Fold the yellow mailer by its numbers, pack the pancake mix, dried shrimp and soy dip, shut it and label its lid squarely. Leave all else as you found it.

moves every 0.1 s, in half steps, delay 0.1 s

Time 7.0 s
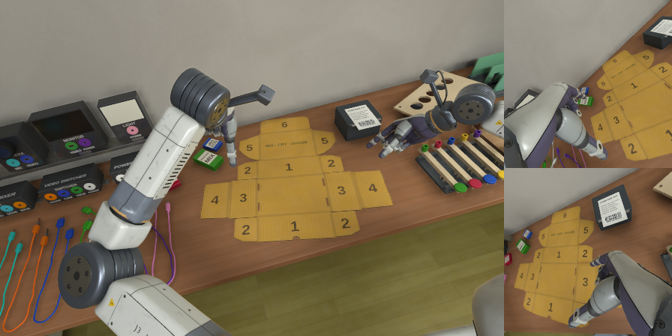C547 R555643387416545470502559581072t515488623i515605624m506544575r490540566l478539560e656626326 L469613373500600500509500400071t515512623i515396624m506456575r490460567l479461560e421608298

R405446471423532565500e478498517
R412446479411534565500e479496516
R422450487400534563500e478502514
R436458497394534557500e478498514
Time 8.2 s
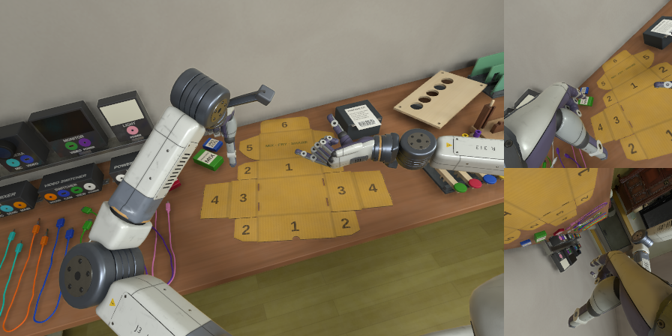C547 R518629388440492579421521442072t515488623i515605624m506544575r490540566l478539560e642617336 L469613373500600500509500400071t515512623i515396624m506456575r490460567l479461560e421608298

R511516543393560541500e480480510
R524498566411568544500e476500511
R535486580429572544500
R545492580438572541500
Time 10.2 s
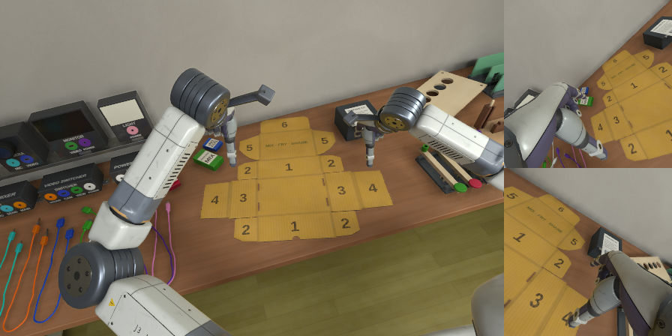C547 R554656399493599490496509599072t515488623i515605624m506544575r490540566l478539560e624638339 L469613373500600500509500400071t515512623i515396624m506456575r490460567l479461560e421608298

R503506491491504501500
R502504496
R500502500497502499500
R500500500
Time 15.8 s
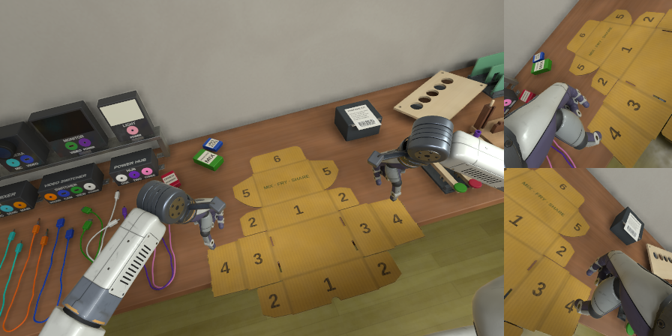C547 R561661368506597477477524594034t515513624i515580626m506544575r490540566l479539560e638641333 L452661343509596474481476405034t515487625i515420625m506456574r490460566l478461560e407618258

hold
B499500500
B491498500
R499500498 B476496500
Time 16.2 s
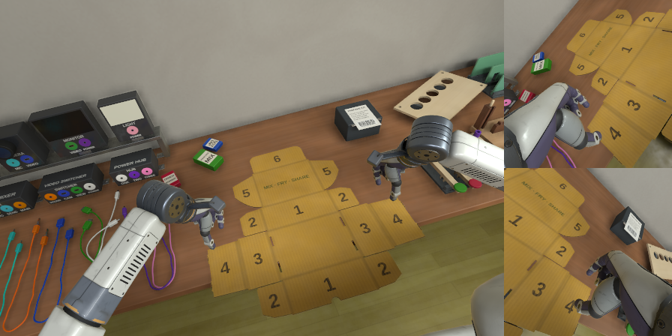C547 R562661368506597476477524594034t515513624i515580626m506544575r490540566l479539560e638640332 L452661342509596474481476405034t515487625i515420625m506456574r490460566l478461560e408618257

B461494501
B453493501
B453493500
B462494500
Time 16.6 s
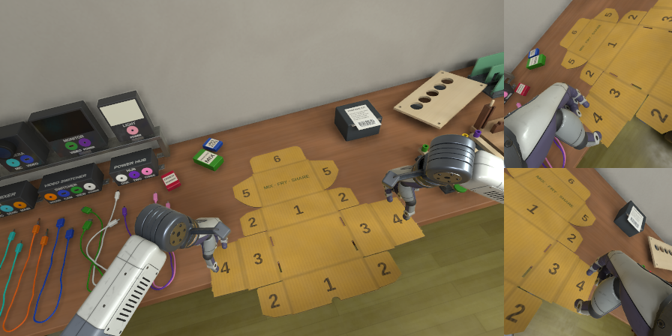C547 R565661351506597477477524594034t515513624i515580626m506544575r490540566l479539560e641641319 L456661326509596474481476405034t515487625i515420625m506456574r490460566l478461560e411618244

B479497500
hold
hold
hold
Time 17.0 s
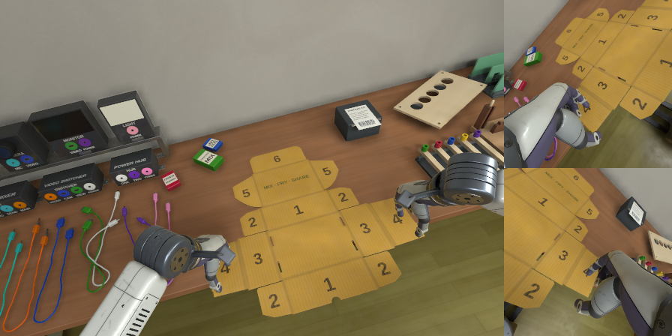C547 R567661343506597477477524594034t515513624i515580626m506544575r490540566l479539560e644641308 L458661318509596474481476405034t515487625i515420625m506456574r490460566l478461560e413618233

hold
hold
hold
hold
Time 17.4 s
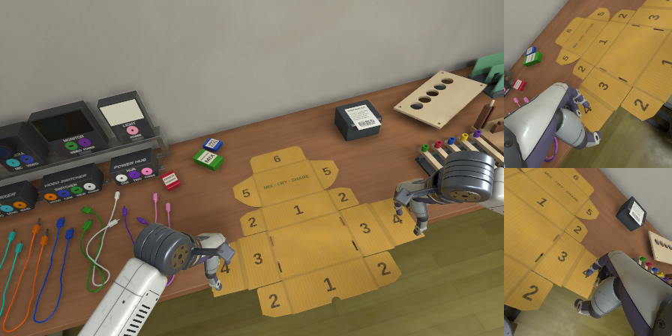C547 R567661344506597477477524594034t515513624i515580626m506544575r490540566l479539560e644641309 L458661318509596474481476405034t515487625i515420625m506456574r490460566l478461560e413618234

hold
hold
hold
R465510490512492507500 L515510541
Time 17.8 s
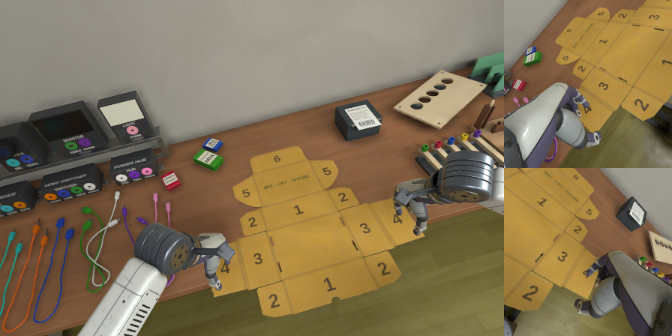C547 R567661344506597477477524594034t515513624i515580626m506544575r490540566l479539560e644641309 L458661318509596474481476405034t515487625i515420625m506456574r490460566l478461560e413618234

R431520478522486515500 L529518584
R409526471528480517500 L539526611
R411526470529480519500 L539526611
R412524464529482519500 L539522604502502499500
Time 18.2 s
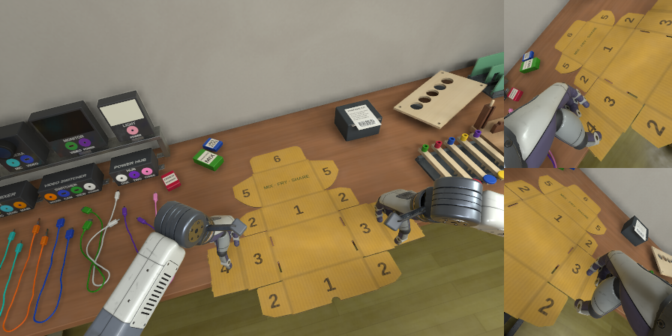C547 R554665341499600491466508594034t515513624i515580626m506544575r490540566l479539560e640645308 L463665334509596473481475405034t515487625i515420625m506456574r490460566l478461560e417625248

R415522458528482520500 L539520596502504499500
R416522452525484520500 L536522596502504499500
R420520447524484518500e467536490 L537524593503506498500e551514579
R425518437521486517500 L532520575505514492500
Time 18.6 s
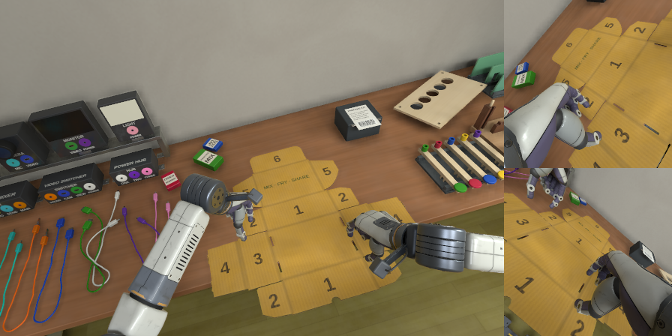C547 R536669332486599509456486589034t515513624i515580626m506544575r490540566l479539560e634653307 L471669354510596473478476406034t515487625i515420625m506456574r490460566l478461560e426632268

R431514428520488516500 L528516551506522487500
R432514422517490515500 L524516532506530484500
R432516422517490515500 L525516527507532481500
R436520425517490515500e455540479 L526516529507532481500
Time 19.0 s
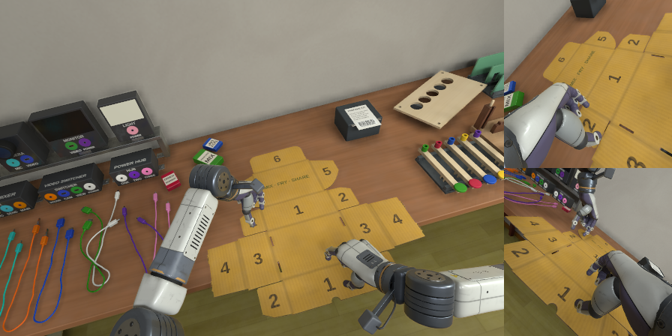C547 R519673317473594522451467581034t515513624i515580626m506544575r490540566l479539560e623664303 L477673364515595474458483411034t515487625i515420625m506456574r490460566l478461560e435636279

R446528435517492515500e465536475 L524516530505532482500
R461544459516494513500 L525516527505534482500
R477556479515496512500 L524516525505534482500
R490542492510498508500 L524516522507534481500
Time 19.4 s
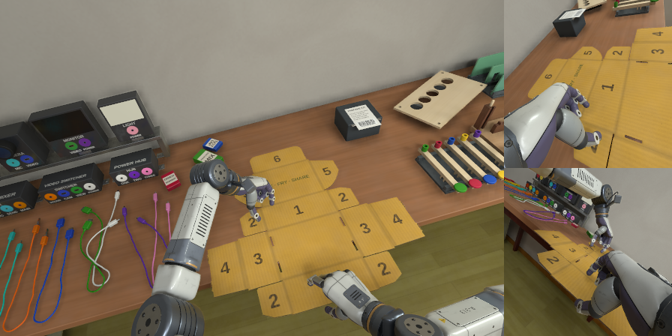C547 R511679308464589530451455575034t515513624i515580626m506544575r490540566l479539560e618669299 L482676369520594473439491421034t515487625i515420625m506456574r490460566l478461560e441638284

L523514521505532482500
L516508513504522488500
L506504506
hold
